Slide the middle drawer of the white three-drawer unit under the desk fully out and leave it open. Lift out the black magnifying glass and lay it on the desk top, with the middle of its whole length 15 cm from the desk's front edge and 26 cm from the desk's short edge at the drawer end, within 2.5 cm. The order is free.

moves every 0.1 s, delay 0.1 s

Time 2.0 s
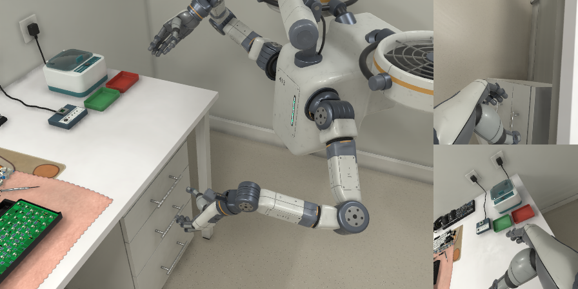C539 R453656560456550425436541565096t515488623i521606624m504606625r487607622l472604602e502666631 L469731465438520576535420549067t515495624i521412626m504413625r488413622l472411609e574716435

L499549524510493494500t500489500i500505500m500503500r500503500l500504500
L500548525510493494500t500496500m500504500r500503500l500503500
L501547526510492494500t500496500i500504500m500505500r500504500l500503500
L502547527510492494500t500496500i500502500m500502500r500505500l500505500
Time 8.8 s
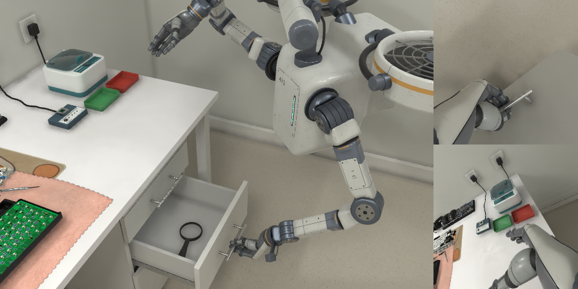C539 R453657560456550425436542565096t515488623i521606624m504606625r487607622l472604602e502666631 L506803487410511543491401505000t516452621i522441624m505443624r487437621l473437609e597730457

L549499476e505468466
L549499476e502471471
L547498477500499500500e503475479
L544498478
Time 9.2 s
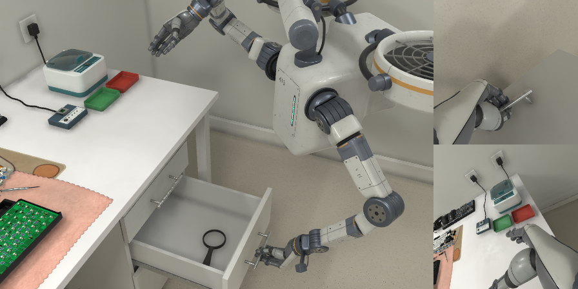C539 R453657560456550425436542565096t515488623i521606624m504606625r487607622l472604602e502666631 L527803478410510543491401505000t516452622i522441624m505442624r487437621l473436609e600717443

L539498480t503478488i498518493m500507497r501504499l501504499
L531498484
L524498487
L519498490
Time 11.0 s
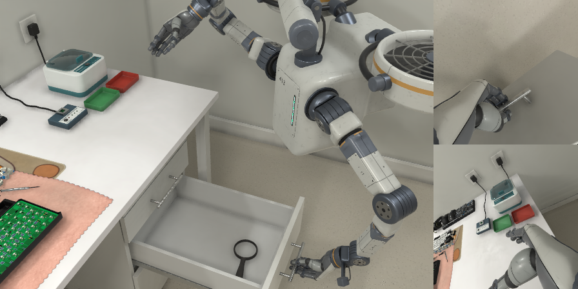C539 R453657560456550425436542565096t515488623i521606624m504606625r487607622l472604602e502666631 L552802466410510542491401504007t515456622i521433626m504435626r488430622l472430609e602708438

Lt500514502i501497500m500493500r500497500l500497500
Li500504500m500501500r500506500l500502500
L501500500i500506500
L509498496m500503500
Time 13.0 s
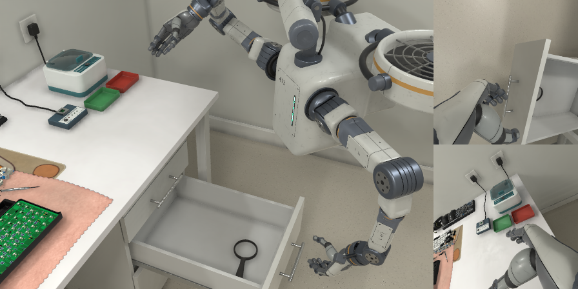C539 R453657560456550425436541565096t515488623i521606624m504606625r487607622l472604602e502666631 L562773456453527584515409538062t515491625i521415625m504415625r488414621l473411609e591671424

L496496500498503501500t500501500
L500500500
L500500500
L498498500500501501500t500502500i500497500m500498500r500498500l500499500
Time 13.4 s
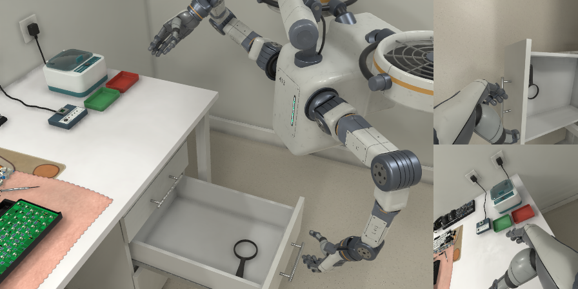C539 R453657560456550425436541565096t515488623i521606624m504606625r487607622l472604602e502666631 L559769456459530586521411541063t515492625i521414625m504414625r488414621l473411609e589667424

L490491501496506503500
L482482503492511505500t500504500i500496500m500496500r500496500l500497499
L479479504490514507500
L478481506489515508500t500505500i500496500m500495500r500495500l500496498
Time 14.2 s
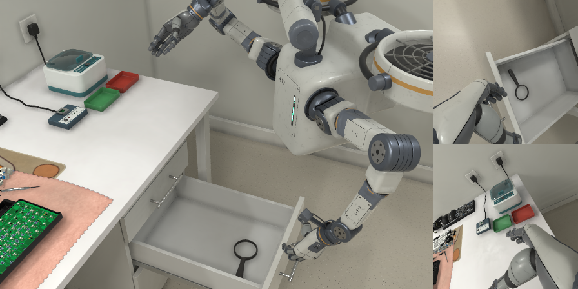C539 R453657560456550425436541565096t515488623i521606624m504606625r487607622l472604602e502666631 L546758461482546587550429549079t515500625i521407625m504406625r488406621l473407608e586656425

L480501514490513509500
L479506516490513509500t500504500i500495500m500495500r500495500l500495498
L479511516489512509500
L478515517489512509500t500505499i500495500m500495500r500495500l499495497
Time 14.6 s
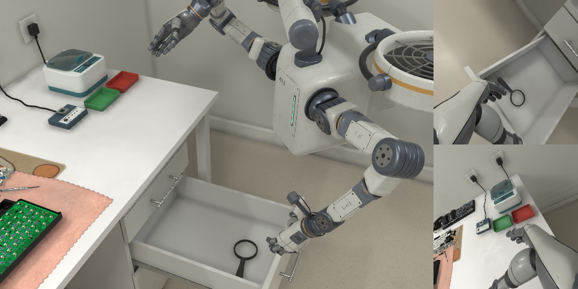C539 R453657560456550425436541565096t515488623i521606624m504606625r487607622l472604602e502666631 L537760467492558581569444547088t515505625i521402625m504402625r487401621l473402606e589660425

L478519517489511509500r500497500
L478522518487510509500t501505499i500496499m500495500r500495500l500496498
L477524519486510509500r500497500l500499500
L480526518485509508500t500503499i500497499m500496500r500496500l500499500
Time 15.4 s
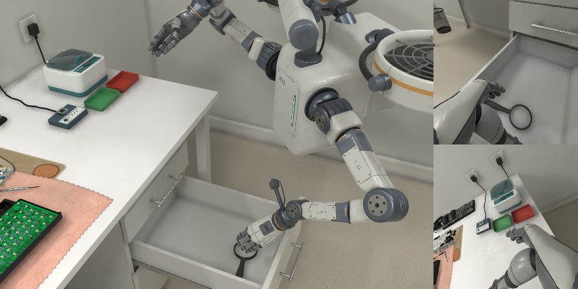C539 R453657560456550425436542565096t515488623i521606624m504606625r487607622l472604602e502666631 L521781482494585552591483538096t515512623i521394624m504394625r487393622l473398604e592699428

L490527516483507504500e493538520
L492528515483507503500e491534521
L493526511483507502500
L496524509485506501500
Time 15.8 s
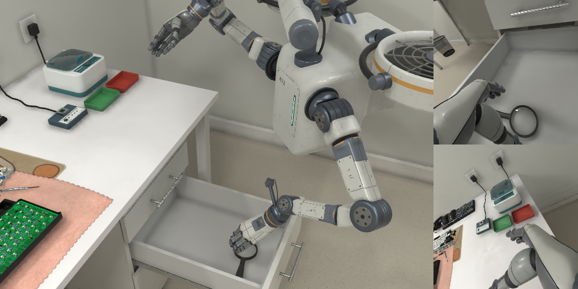C539 R453656560456550425436541565096t515488623i521606624m504606625r487607622l472604602e502666631 L516793487493595530595497531096t515512623i521394624m504394625r487393622l473399604e589716437

L497519506489505500500
L499513504492504500500
L499506501
hold
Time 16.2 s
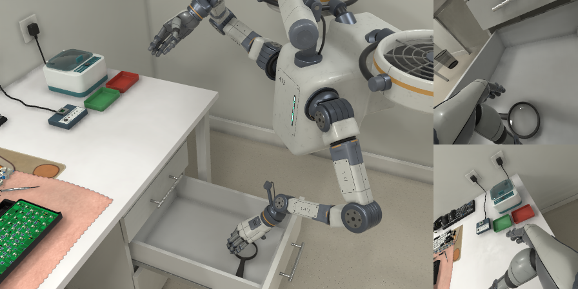C539 R453657560456550425436541565096t515488623i521606624m504606625r487607622l472604602e502666631 L515800489494599515597502524096t515512623i521394624m504394625r487393622l473399604e587724444

L500500500
hold
L500501501
L501506505
L502512510
L503518511
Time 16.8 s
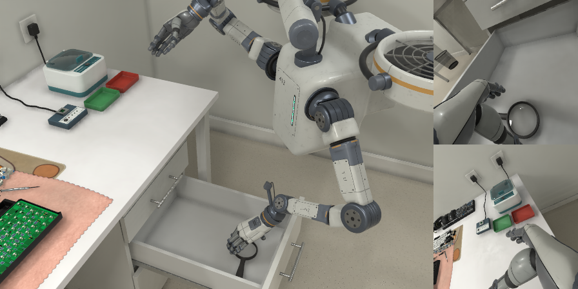C539 R453657560456550425436542565096t515488623i521606624m504606625r487607622l472604602e502666631 L515802490494599515597502525096t515512623i521394624m504394625r487393622l473399604e587725445

L502523510
L501521506
L501516502
L500512500
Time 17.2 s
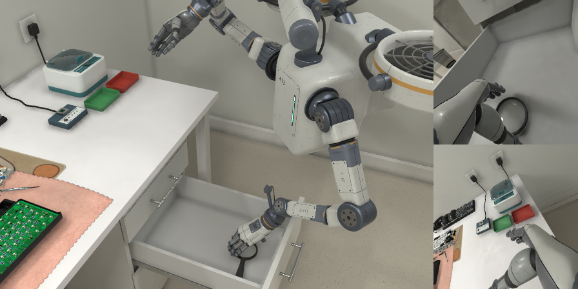C539 R453657560456550425436542565096t515488623i521606624m504606625r487607622l472604602e502666631 L516810494494599515597502525096t515512623i521394624m504394625r487393622l473399604e586730451

L500509500
L500506500
Le497500498
L500500500
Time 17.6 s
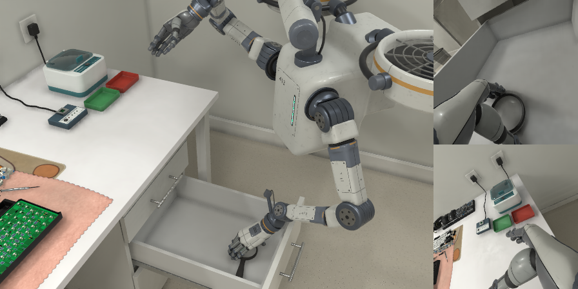C539 R453657560456550425436541565096t515488623i521606624m504606625r487607622l472604602e502666631 L516815494494599515597502525096t515512623i521394624m504394625r487393622l473399604e586732454

hold
hold
L500502500
L500503500
L500503500
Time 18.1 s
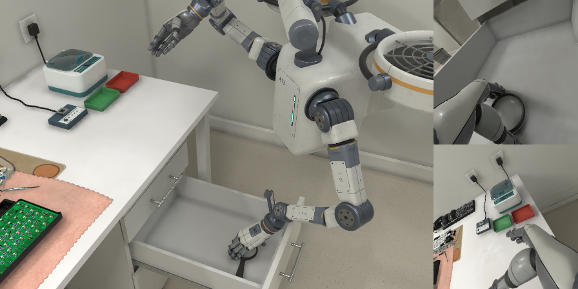C539 R453656560456550425436541565096t515488623i521606624m504606625r487607622l472604602e502666631 L516815494494599515597502525096t515512623i521394624m504394625r487393622l473399604e585731453

hold
hold
L501502500
L501501500t500495501i500508501m500506500r500505500l499505503
Li500509501
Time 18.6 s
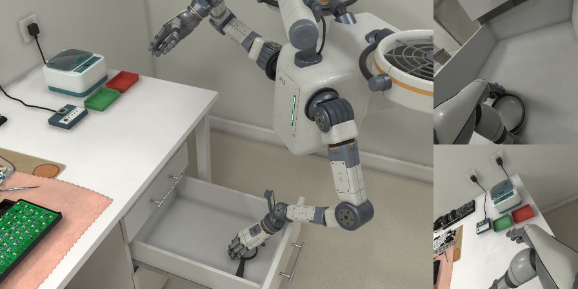C539 R453657560456550425436541565096t515488623i521606624m504606625r487607622l472604602e502666631 L516815494493599514597503525096t515512623i521394624m504394625r487393622l473399604e586732453

Li500508501r500505500l500505503
Lt500493500i500506500m500507500r500505500l500505502
Li500506500m500507501r500505500
Lt500494500i500506500m500507501r500505500l500502501
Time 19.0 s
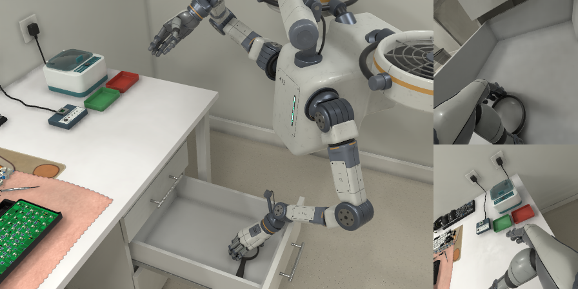C539 R453657560456550425436542565096t515488623i521606624m504606625r487607622l472604602e502666631 L516815494494599515597503525087t515504624i521405625m504399624r487400622l472406608e585732453

Li500506500m500507501r500505500l500508501
L501501500t500499500i500501500r500505500
Lr500505500
Lm500506500r500505500l500505500
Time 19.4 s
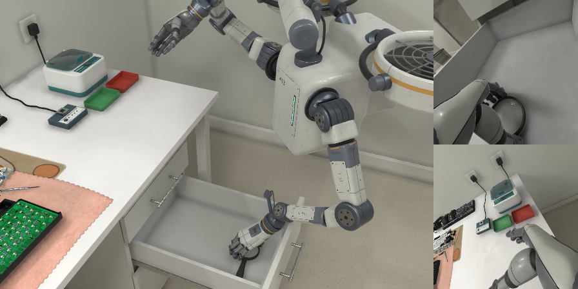C539 R453657560456550425436541565096t515488623i521606624m504606625r487607622l472604602e502666631 L516815494493599515597503525082t515503624i521408625m504403625r487406622l473415609e585732453

Lr500505500l500506500
Lm500506501r500505500l500506500
Lm500506501r500505500l500506500
Lr500501500l500506500
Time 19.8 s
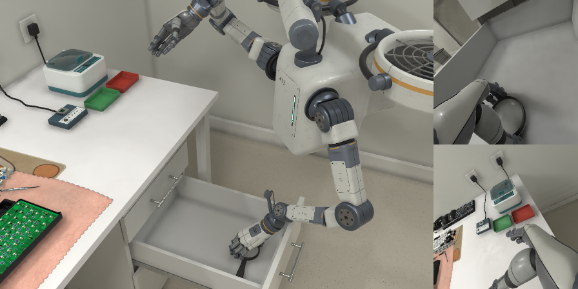C539 R453656560456550425436541565096t515488623i521606624m504606625r487607622l472604602e502666631 L516815494493599515597503525082t515503624i521408625m504405625r487412621l472421609e585732453

Lr500499500l500506500
Lr500499500l500501500
Lm500501500
Lt500483501i500509501m500504500r500502500l500486500
Lt501468500i500516501m500508500r500504500
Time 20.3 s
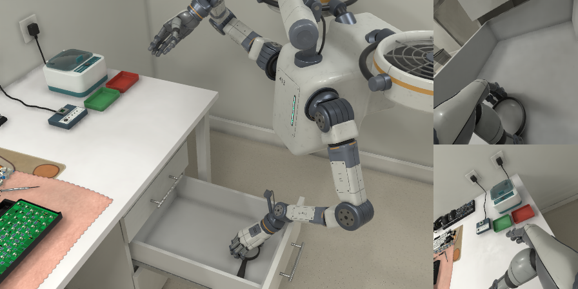C539 R453657560456550425436541565096t515488623i521606624m504606625r487607622l472604602e502666631 L516815494493599514597503525081t516503624i521408625m504407625r487411622l473425609e585732453

Lt502457496i499522499m500512499r500505500
L501500500i499522499m500513499r501506500l500498500
L501493500i499523499l500502501
L500484500t501461496
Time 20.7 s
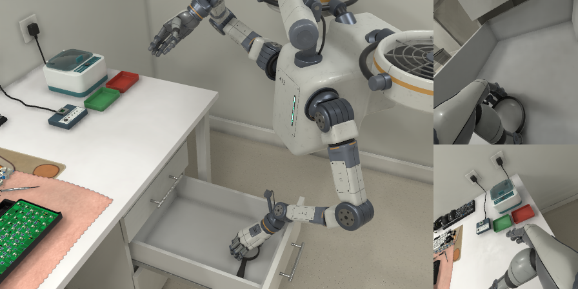C539 R453657560456550425436542565096t515488623i521606624m504606625r487607622l472604602e502666631 L516815494494599515597503525076t516499624i521409625m504407625r487411622l472411609e586731453

L499474500
L499470500
L499475500l500499500
L499482500
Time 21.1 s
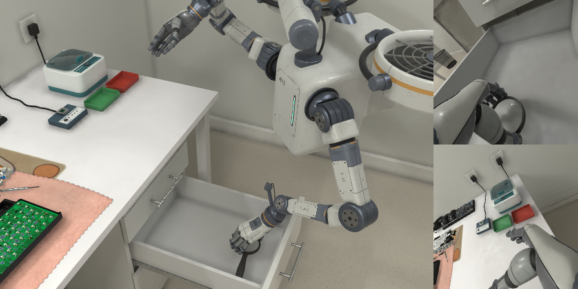C539 R453656560456550425436542565096t515488623i521606624m504606625r487607622l472604602e502666631 L516805494494599515597502525076t516499625i521409625m504407625r487412622l473413610e587728449

L499490500
hold
hold
hold
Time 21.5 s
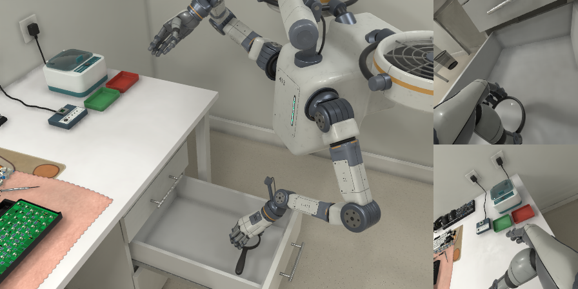C539 R453657560456550425436541565096t515488623i521606624m504606625r487607622l472604602e502666631 L516800494494599515597502525076t516499625i521409625m504407625r487412622l473412610e587727447

L497490500501501499500
L493478500502503498500
L486467500503505498500t500461496l500499500e485488482
L481459501503507497500
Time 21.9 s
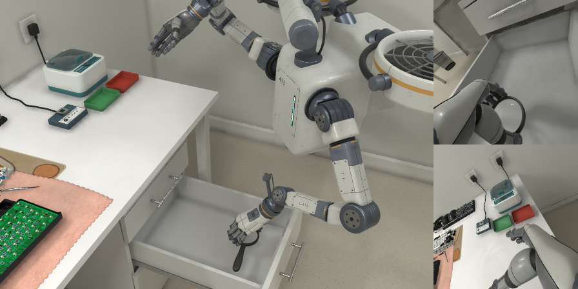C539 R453656560456550425436541565096t515488623i521606624m504606625r487607622l472604602e502666631 L514794494497598517598500522076t516499625i521409625m504407625r487412622l473412610e586725445

L475454503503507497500
L472453504502507497500
L471453504502506497500
L471451504502506498500
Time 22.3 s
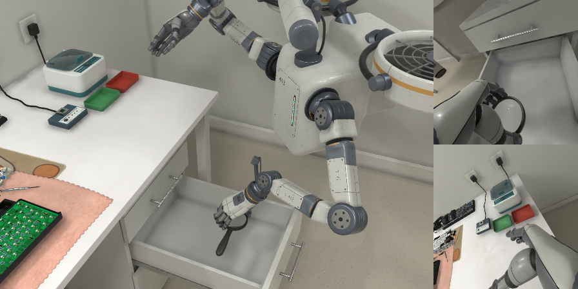C539 R453657560456550425436541565096t515488623i521606624m504606625r487607622l472604602e502666631 L503774495503598521599495511076t516499625i521409625m504407625r487412622l473412609e575721438

L475452503501505498500e466489493
L477449502501505499500
L480448502501505499500
L484447503501505499500
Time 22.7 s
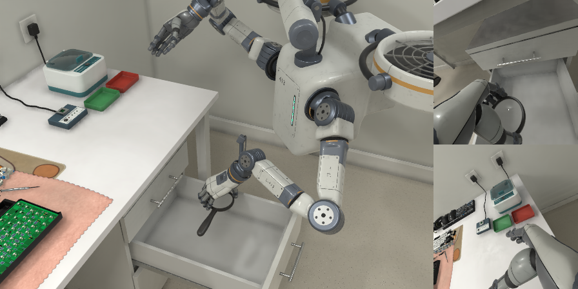C539 R453656560456550425436541565096t515488623i521606624m504606625r487607622l472604602e502666631 L493752497507597522600492503076t516499625i521409625m504407625r487412622l473412609e561716436

L488445503500505500500
L490444504500505500500
L491445506500506500500
L491447508500506501500t499461496
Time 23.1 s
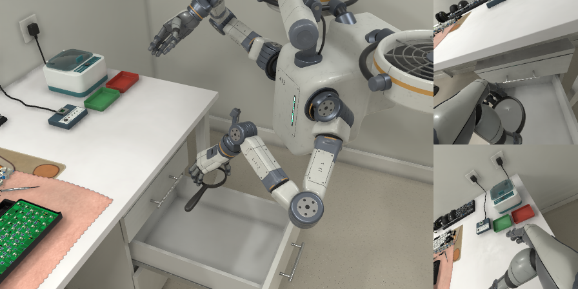C539 R453657560456550425436541565096t515488623i521606624m504606625r487607622l472604602e502666631 L489729498509597521600492496076t516499625i521409625m504407625r487412622l473412609e547709435

L489447512499506502500
L486449517498506502500
L482453523498505502500
L480457528498505503500e464461519
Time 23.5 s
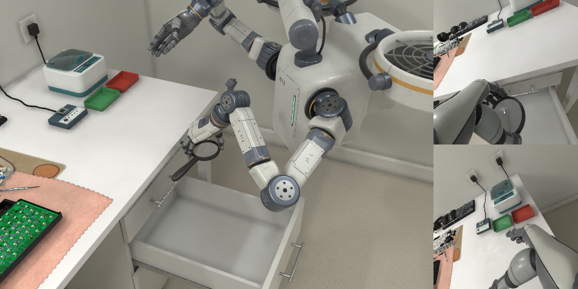C539 R453657560456550425436541565096t515488623i521606624m504606625r487607622l472604602e502666631 L484706504508598518599494487076t515499624i521409625m504407625r487411622l473412609e531698440

L477463532498504503500e468458522
L474467536498504504500e470464529
L471474539498504504500e475467531
Re501500501 L468479539499505505500e480470530
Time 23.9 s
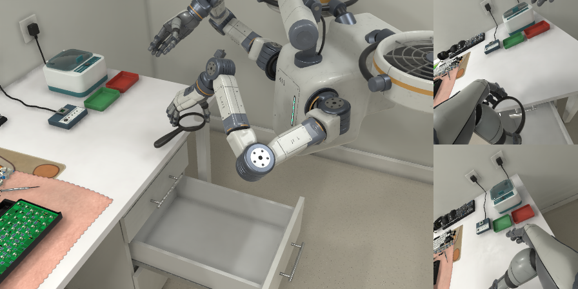C539 R453657560456550425436541565096t515488623i521606624m504606625r487607622l472604602e502666630 L473691519505599515598498480076t515499624i521409625m504407625r487411622l473412609e516682451

L463487535502507506500e485485528
L458495531505509507500e489497526
L456508528505510505500
L458520527504510503500
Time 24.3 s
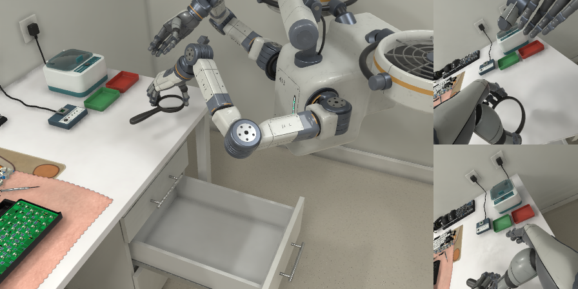C539 R453657560456550425436541565096t515488623i521606624m504606625r487607622l472604602e502666631 L457687534500598518595505469076t515499624i521409625m504407625r487411622l473412609e509674464

Re500500501 L468529524500508499500e493501524
L478534518496504497500e496491519
L487531510t501461496m500513500e497492510
L495525503499500500500e501500498
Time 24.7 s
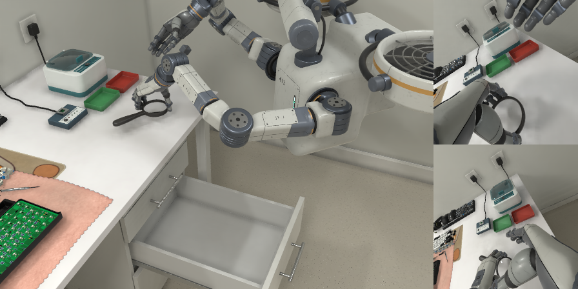C539 R453657560456550425436542565096t515488623i521606624m504606625r487607622l472604602e502666630 L445699544505599515592502460076t515499624i521409625m504407625r487411622l473412609e505673475

L500519499e501501494
L500513499e501501495
L500506499
L500505499
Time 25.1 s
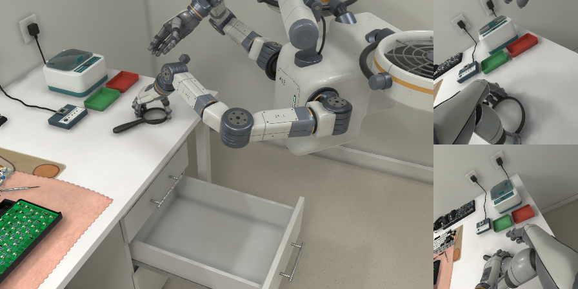C539 R453656560456550425436541565096t515488623i521606624m504606625r487607622l472604602e502666631 L445705544504599515591503460076t515499624i521409625m504407625r487411622l473412609e506673474

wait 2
Lt501480500i500511500m500506500r500503500
Lt499500500i500501500m500501500r500501500
Lt500502500i500498500m500498500r500498500l500498499
Lt500503500i500496500m500496500r500495500l500496499
Lt500507500i500488500m500489500r500488500l500489496
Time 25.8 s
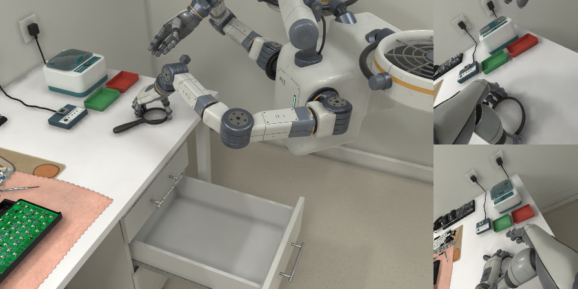C539 R453657560456550425436542565096t515488623i521606624m504606625r487607622l472604602e502666631 L445705544503599516591503460080t515503624i521408625m504407625r487411622l473411609e506673474

Lt500511498m500484500r500486500l500488495
Lt500509498m499484500l499489495
Lt500504499i500497499m499488499r500493500
Ll499497498
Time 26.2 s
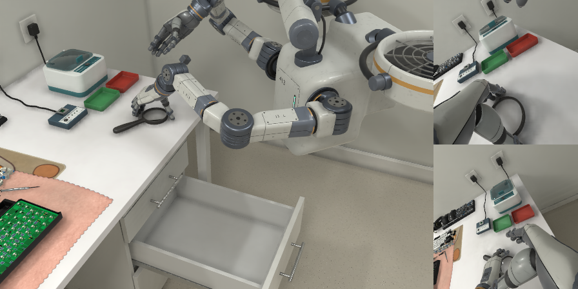C539 R453656560456550425436541565096t515488623i521606624m504606625r487607622l472604602e502666631 L445705544503599515591503460096t515512623i521398625m505393625r487397622l472399604e506673474

hold
Lt500499500m499500500l500499499
Lm499502501
L500497500m499503501
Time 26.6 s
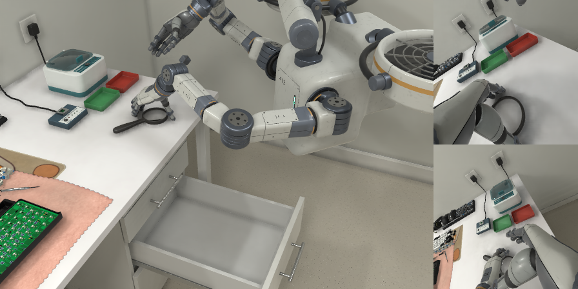C539 R453656560456550425436541565096t515488623i521606624m504606625r487607622l472604602e502666631 L445706544504599515591503460096t515513623i521394624m504387624r487393622l472399604e506673474

L500487500m499505501e501485501
L505474498m500505501e504471496
L515465493e508467488
L524464489m501502500e510474482
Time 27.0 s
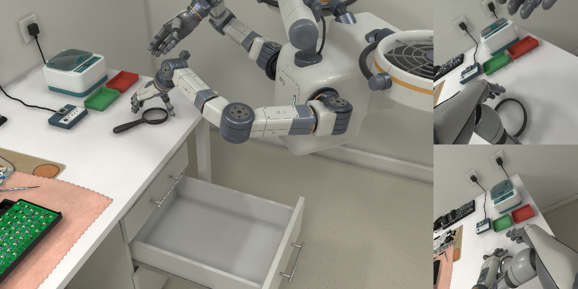C539 R453657560456550425436542565096t515488623i521606624m504606625r487607622l472604602e502666631 L446700544504599515592502460096t515512623i521394624m503392625r487393622l473399604e506667473

L531468487e512481477
L529475488
L522483491
L513490494
